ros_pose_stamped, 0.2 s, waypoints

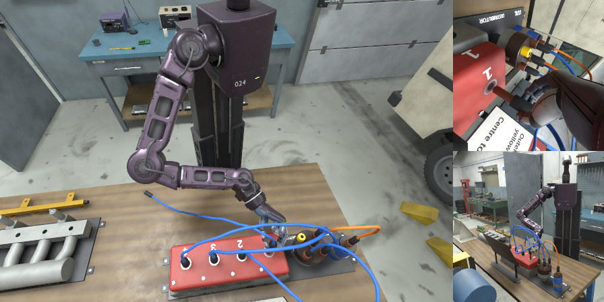R 505 -141 188, 78 -47 -42, 46 88 -11, 16, tips 13 23 105, 20 53 104, 6 50 105, -9 36 47, -18 35 43. Base. Camera 585 -334 803, -56 31 -77, 49 87 -1
pose: {position: {x: 0.5053, y: -0.1408, z: 0.1877}, orientation: {x: 0.174, y: 0.825, z: -0.175, w: 0.509}}
gripper: {position: 0.0160}
thumb: {thumb_x: 0.0127, thumb_y: 0.0230, thumb_z: 0.1045}
index: {index_x: 0.0196, index_y: 0.0529, index_z: 0.1044}
middle: {middle_x: 0.0062, middle_y: 0.0502, middle_z: 0.1048}
ring: {ring_x: -0.0086, ring_y: 0.0357, ring_z: 0.0468}
little: {little_x: -0.0182, little_y: 0.0351, little_z: 0.0429}
base: {forward: 0.0000, left: 0.0000, turn_left: 0.000}

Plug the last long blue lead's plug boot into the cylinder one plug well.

pose: {position: {x: 0.5049, y: -0.1401, z: 0.1864}, orientation: {x: 0.164, y: 0.828, z: -0.189, w: 0.502}}
gripper: {position: 0.0006}
thumb: {thumb_x: 0.0113, thumb_y: 0.0424, thumb_z: 0.0981}
index: {index_x: 0.0186, index_y: 0.0452, index_z: 0.1018}
middle: {middle_x: 0.0051, middle_y: 0.0405, middle_z: 0.1005}
ring: {ring_x: -0.0089, ring_y: 0.0351, ring_z: 0.0474}
little: {little_x: -0.0179, little_y: 0.0351, little_z: 0.0428}
